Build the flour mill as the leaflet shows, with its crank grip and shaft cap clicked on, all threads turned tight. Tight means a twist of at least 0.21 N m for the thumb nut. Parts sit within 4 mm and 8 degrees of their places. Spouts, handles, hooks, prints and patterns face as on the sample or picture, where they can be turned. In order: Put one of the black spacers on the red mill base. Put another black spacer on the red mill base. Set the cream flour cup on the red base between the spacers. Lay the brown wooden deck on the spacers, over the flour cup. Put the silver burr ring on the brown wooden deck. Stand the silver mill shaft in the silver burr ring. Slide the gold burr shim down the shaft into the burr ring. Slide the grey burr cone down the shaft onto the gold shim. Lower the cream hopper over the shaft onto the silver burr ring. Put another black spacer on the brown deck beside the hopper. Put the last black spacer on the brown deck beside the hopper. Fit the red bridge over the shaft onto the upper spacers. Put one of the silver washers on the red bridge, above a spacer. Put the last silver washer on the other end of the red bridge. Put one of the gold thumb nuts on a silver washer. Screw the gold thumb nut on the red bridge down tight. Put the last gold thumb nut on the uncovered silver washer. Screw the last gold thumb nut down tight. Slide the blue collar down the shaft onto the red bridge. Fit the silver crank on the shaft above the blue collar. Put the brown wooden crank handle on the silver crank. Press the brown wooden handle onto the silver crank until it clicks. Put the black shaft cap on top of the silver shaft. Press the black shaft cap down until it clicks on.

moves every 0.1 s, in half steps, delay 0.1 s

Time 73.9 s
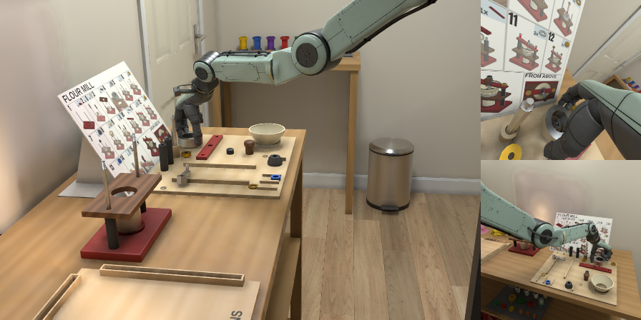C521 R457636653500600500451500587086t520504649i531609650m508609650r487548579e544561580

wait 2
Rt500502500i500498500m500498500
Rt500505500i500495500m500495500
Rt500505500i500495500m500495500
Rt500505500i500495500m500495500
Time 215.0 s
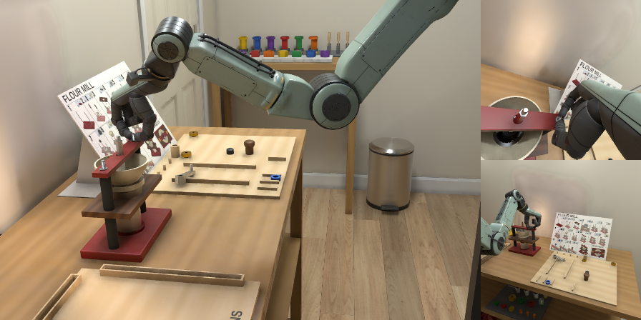C521 R439599538499600503424497565002t522540629i525568631m508554576r486552567e544577527

Rt500497500i499505500m500499505r500498504
Rt500494500i499508500m500499507r500497507
Rt500493501i498509500m500500507r500498509
Rt500496500m499500507r500499507
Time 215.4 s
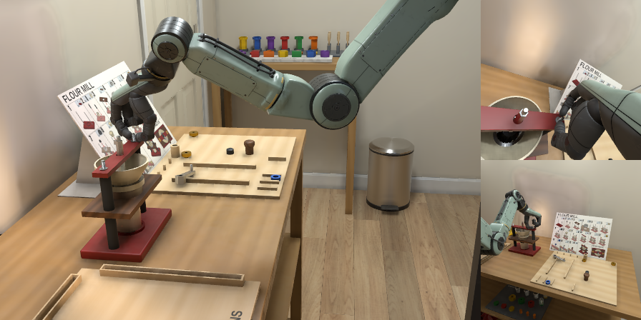C521 R439599538499600503424497565007t522537629i524574631m508553580r487549571e544577527

Rm499499506r500500505
Rt500501499m500499505r500500503
R500498500t500499499i500501499m500500502
R500484500t500495500i499504500m500500502
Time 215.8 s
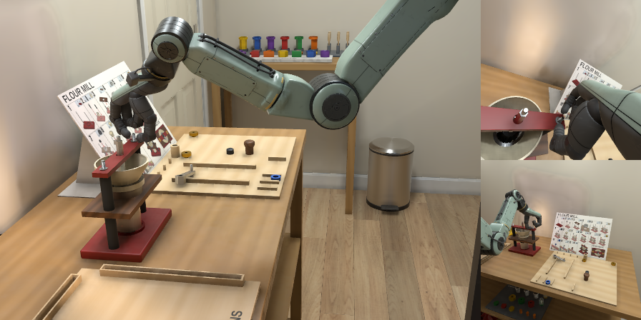C521 R439599538499600503424497565014t522533629i523580631m508552588r487549579e544577527

R502466506t500493501i499506500m500500501
R506460528498504500500t500495500
R511468555498510500500
R515498579500512500500
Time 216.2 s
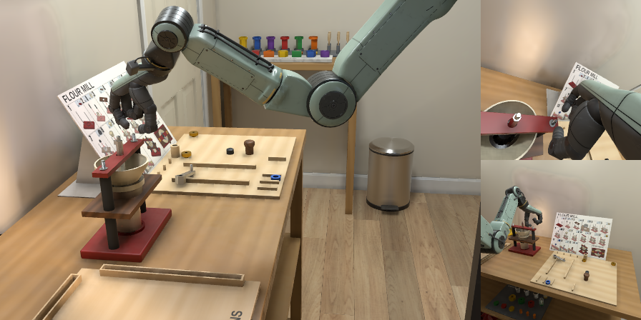C521 R440593541499600503424497565023t522527629i522585631m508552590r487549579e543575528

R516532593500514498500
R518550597498514498500
R518550597500514500500
R518548597500516502500
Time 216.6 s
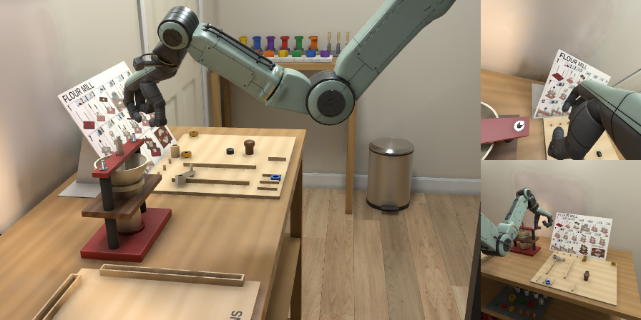C521 R443597560500600502431499573023t522527628i522586631m508553590r487549579e545577536

R518548595500516502500
R518548595500514500500
R518550597500514500500
R518550597500516500500
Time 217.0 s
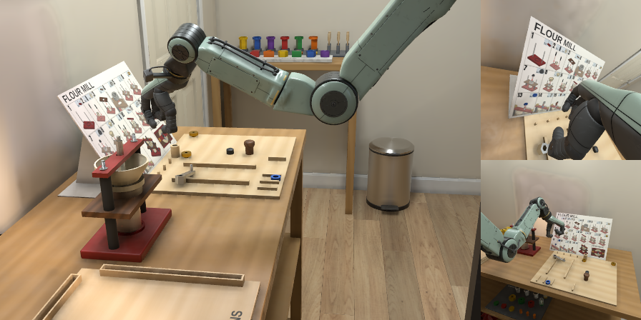C521 R447608581500600501440499580023t522527628i522586631m508553590r487549579e549580544

R518548595500516500500
R518546595500514502500
R518548597502516502500
R518548597502516502500
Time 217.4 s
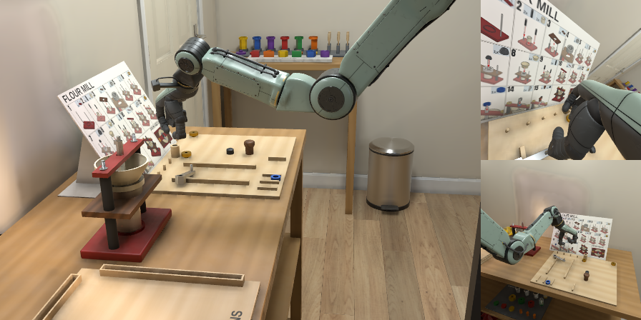C521 R451619603500600500450500586023t522527628i522586631m508553590r487549579e550579552

R516548595500514500500
R515548587500514500500
R513546575502512502500
R509544548
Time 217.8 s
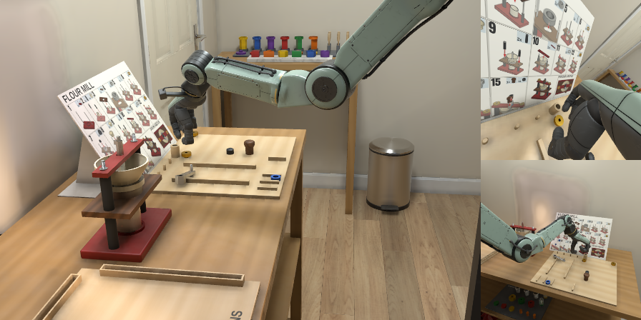C521 R455630624500600499460501592023t522527628i522586631m508553590r487549579e549575561

R503534518502502502500
R500518502
hold
R500500498
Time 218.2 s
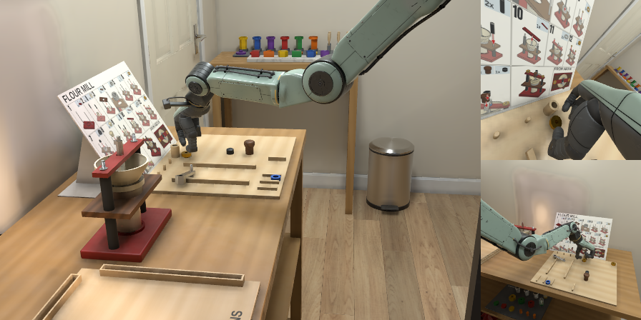C521 R457638630500600500463500593023t522527628i522586631m508553590r487549579e548574564

hold
hold
hold
hold
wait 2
